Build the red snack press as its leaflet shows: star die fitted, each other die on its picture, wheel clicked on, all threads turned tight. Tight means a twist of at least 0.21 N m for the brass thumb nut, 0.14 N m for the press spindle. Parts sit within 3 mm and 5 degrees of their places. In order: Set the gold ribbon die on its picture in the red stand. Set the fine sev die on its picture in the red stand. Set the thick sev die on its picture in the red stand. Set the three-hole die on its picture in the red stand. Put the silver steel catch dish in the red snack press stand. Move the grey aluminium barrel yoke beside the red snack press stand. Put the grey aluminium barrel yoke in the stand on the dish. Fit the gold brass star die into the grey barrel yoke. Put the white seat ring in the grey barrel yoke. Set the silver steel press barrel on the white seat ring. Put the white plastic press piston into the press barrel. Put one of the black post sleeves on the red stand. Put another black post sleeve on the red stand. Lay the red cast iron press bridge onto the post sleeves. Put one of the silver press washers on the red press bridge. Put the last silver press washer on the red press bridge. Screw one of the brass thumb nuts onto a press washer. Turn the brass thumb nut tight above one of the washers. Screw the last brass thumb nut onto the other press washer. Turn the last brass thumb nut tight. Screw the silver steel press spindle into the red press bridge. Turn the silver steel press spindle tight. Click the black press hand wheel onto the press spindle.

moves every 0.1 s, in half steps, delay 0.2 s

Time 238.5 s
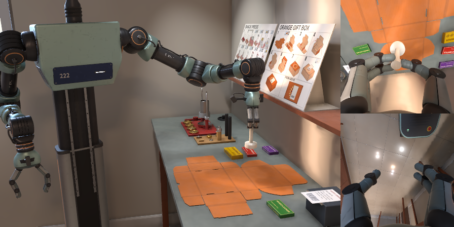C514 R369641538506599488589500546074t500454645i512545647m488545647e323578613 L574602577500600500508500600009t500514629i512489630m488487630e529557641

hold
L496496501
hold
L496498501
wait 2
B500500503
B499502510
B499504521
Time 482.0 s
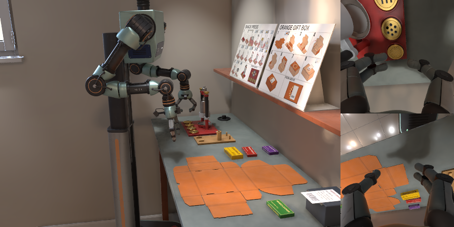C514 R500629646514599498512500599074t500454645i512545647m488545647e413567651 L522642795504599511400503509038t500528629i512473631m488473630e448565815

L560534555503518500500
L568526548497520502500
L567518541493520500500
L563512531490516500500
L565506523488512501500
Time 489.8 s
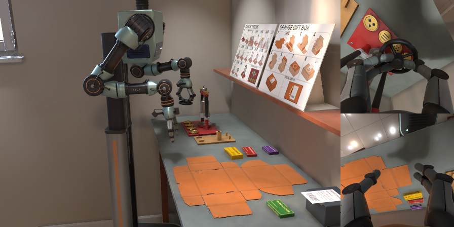C514 R497629640513599498512501599074t500454645i512545647m488545647e410567644 L518618772499600499423500564016t500519629i512486631m488485631e448568806

B485452501
B488464501
B492477501
hold
hold
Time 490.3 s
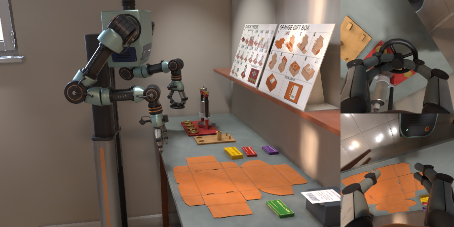C514 R485630613514599499512499599074t500454645i512545647m488545647e399567620 L506617745500600501423500564016t500519629i512486631m488485631e436568782

hold
hold
hold
hold
hold
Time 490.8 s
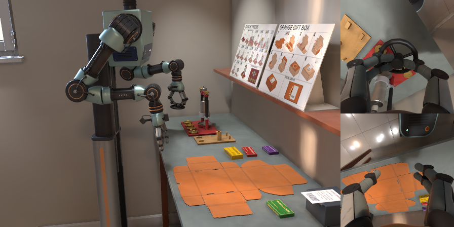C514 R486629615514599498512500599074t500454645i512545647m488545647e399567619 L506618747500600500423500564016t500519629i512486631m488485631e435568780

hold
Lt500492498i500509495
hold
L505494504
L520480511501504502500
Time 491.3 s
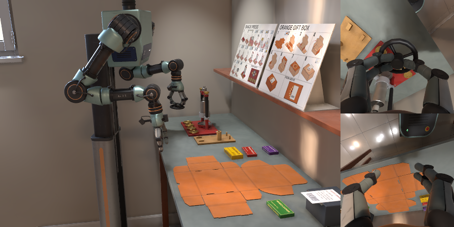C514 R486629614514599499512500599074t500454645i512545647m488545647e399567618 L506618746500600500423500564016t500519629i512486631m488485631e435568780

L538464523501508502500
L551450535501510502500
L560440541501510502500
L560434541501512502500
L560432541502514499500
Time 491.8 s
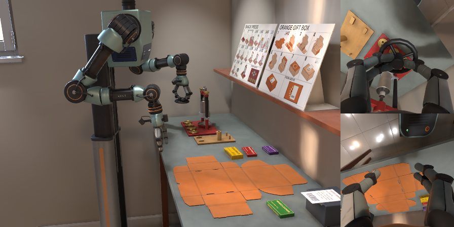C514 R486629614514599499512500599074t500454645i512545647m488545647e399567618 L516607753499600501427498569016t500519630i512486631m488485631e455557800

L556436539502514499500
L558440538500514497500t500492497
L561452538499514498500i500508495
L561466535499514498500
L558482530497514500500t500491496i500509494m500511493
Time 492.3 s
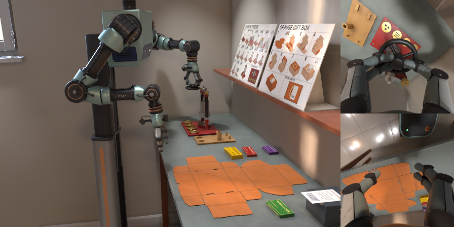C514 R486629614514599499512500599074t500454645i512545647m488545647e399567618 L533591765500600502437498578016t500519630i512486631m488485631e475525816

L551494528497512500500t500490496i500510494
L542502522497510500500t500489494i500511493m500513492
L533504516500508500500t500487494i500512493
L517502507500506500500
L506498501t500488494m500514491
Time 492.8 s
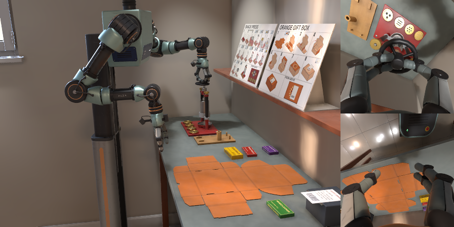C514 R486629614514599498512500599074t500454645i512545647m488545647e399567618 L547590772500600499446500584016t500519629i512486631m488485631e478542809

hold
L499498498
hold
hold
hold
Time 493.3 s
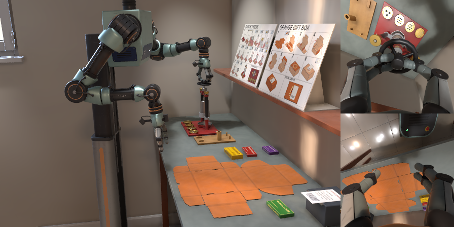C514 R486629614514599499512500599074t500454645i512545647m488545647e399567618 L548590773500600499447501585016t500519629i512486631m488485631e478544808

hold
L496498498
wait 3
L498498497
L497500495
L497502495
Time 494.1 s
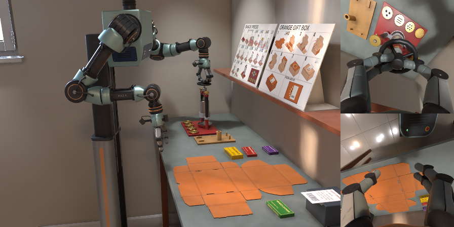C514 R486629614514599499512500599074t500454645i512545647m488545647e399567618 L548590773500600499447501585016t500519629i512486631m488485631e478543809

L498504497
L498506497
L498506497
L499506498
L499508498
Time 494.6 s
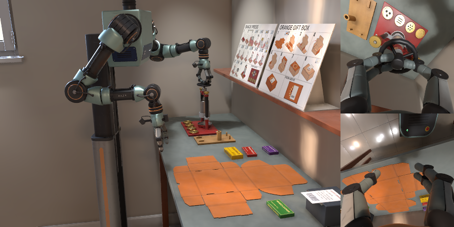C514 R486629614514599499512500599074t500454645i512545647m488545647e399567618 L548591772500600499447501585016t500519629i512486631m488485631e478545808

L497508500
hold
L498500501
hold
hold
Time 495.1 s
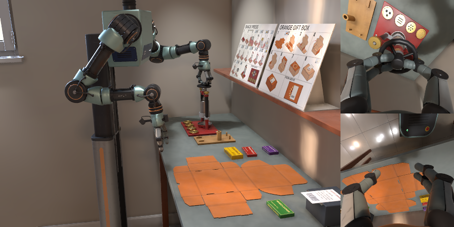C514 R486629614514599499512500599074t500454645i512545647m488545647e399567618 L548593772500600499447501585016t500519629i512486631m488485631e477547807

hold
L497504500
L497508500
L498510501
L498510501
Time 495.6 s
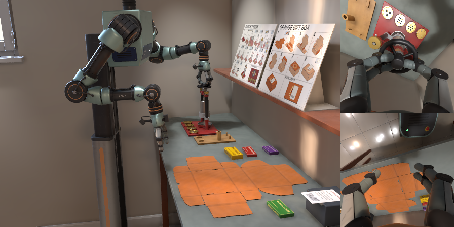C514 R486629614514599499512500599074t500454645i512545647m488545647e399567618 L548594772500600499447501585016t500519629i512486631m488485630e477548806

L498514501t500487494
L498518501500500500500t500486494i500512493
L497520502t500484493i500513493m500515492
L497524502t500482490i500514493m500515494
L501500502500500500500t500482489m500516493
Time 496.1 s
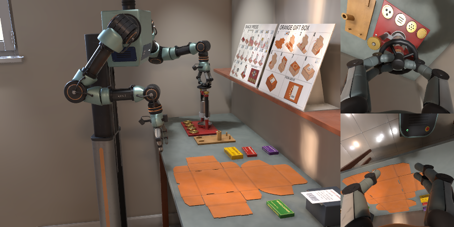C514 R486630614514599499512500599074t500454645i512545647m488545647e399567618 L548595771501600499447501585017t500520629i512486629m488485629e477548806

L500500503i500515492
Lm500516491
Li500516491
hold
hold
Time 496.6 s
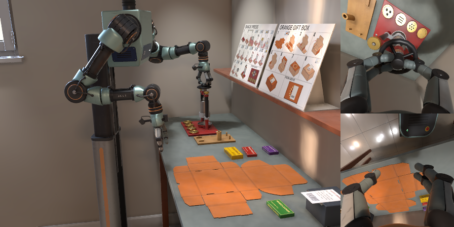C514 R486629614514599499512500599074t500454645i512545647m488545647e399567618 L548595772502600499447502585016t500519629i512486630m488485630e476547807

L498502501500500503500
L498496501t500484491i500514492m500515492
L498490501t500485491
L498488501t500486492i500513492m500514493
hold
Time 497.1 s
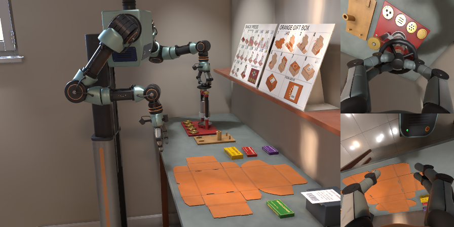C514 R486629614514599499512500599074t500454645i512545647m488545647e399567618 L548594772500600498447502585016t500519629i512486631m488485630e477547807

Lt500487492i500512492m500513493
Lt500488493
L496498498500500500500m500512493
hold
L497496500i500511493
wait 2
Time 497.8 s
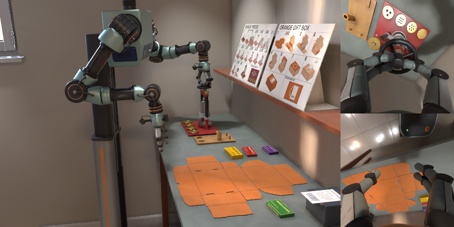C514 R486629614514599499512500599074t500454645i512545647m488545647e399567618 L548594772501600498447502585016t500519629i512486631m488485630e477546807

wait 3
Lt500489494m500512494
L497498500500500500500t500495497i500506497m500506497
Lt500501500i500499500m500500501
Lt500502500i500498500m500498500
Lt500503500i500497500m500497500
Lt500504500i500496500m500496500
Li500493500m500495500
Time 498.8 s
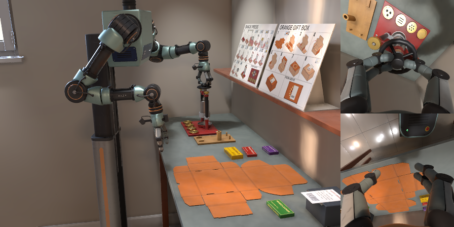C514 R486629614514599499512500599074t500454645i512545647m488545647e399567618 L548594772501600498447502585020t500521629i512484631m488484631e477546807

Lt500501500i500495500
Lt500499500
Li500499499
hold
hold
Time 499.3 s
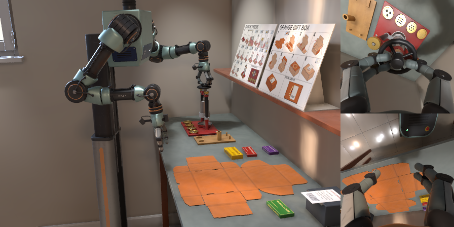C514 R486629614514599499512500599074t500454645i512545647m488545647e399567618 L548594772501600498447502585027t500523629i512478630m488478631e477546807

hold
L498470497503500500500t500505500i500495500m500495500
L497440495t500512503i500487505m500486504
L491422487502500499500t500512505
L483418475
L476418466t500504502
L474422462500500500500i500498500m500499501
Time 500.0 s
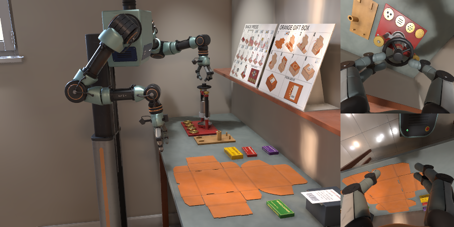C514 R486629614514599498512500599074t500454645i512545647m488545647e399567618 L547584770501600499447501585047t500533632i512468634m488468634e479539811

L477436467i500499500
L484458477500500500500
L490476485
L495490493
L498496497
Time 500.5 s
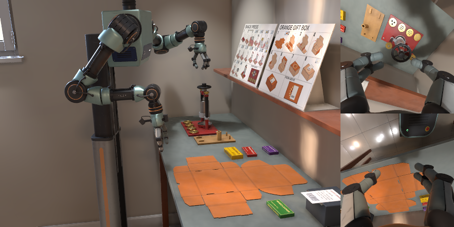C514 R486629614514599499512500599074t500454645i512545647m488545647e399567618 L541566762502600500447501585054t500537634i512465635m488465635e485534811

hold
hold
hold
hold
hold
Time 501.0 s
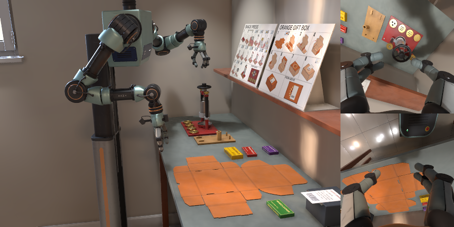C514 R486629614514599499512500599074t500454645i512545647m488545647e399567618 L541564762501600500447501585054t500537634i512465635m488465635e486536810

hold
hold
hold
hold
hold
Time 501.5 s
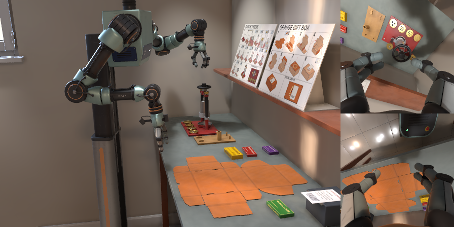C514 R486629614514599499512500599074t500454645i512545647m488545647e399567618 L541564762501600500447501585054t500537634i512465635m488465635e486536810

done
